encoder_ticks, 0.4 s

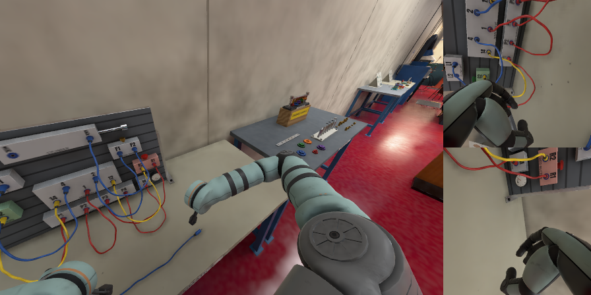R joints 56 60 -70 126 65 -125 104, 442 -268 135, 4 -58 -82, 100 6 0, 13, tips 14 21 91, 14 57 92, 5 36 62. L joints 78 48 -94 127 93 -143 146, 398 200 132, -3 57 -82, -100 -6 0, 13, tips 14 -22 90, 14 -57 91, 5 -37 62. Torso joints 291. Base. Head -38 31. Camera 105 -55 638, 64 -52 -57, -61 -79 5
2689,2733,1248,3479,2791,622,3236,13,14,21,91,14,57,92,5,36,62,2935,2589,984,3492,3110,426,3704,13,14,-22,90,14,-57,91,5,-37,62,291,0,0,2048,1620,2401

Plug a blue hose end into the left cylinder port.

2687,2740,1248,3464,2772,658,3209,13,14,21,91,14,57,92,5,36,61,2936,2574,989,3470,3114,428,3692,13,14,-22,90,14,-56,92,5,-37,62,291,-37,46,2048,1620,2401
